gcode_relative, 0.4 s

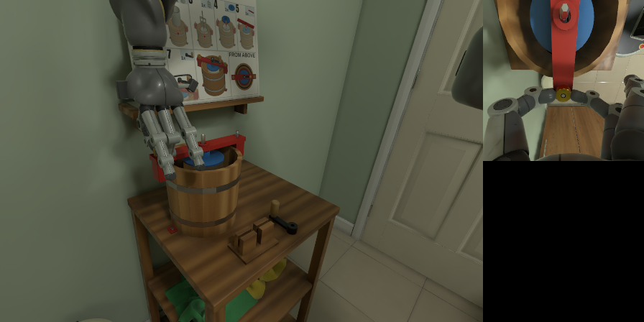R 549 374 224, -5 -1 -100, -99 -15 5, 23, tips 0 -25 157, 30 113 166, 0 21 160, -30 112 167. Base. Camera 56 491 438, 75 -51 -42, -54 -84 5

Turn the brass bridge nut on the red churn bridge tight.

G91 G1 X-0.1 Y1.0 Z0.1 A0.0 B-0.1 C-40.1 S8.2
M100 (index) 0.0 -10.1 5.8
M100 (ring) 0.0 -7.0 4.6
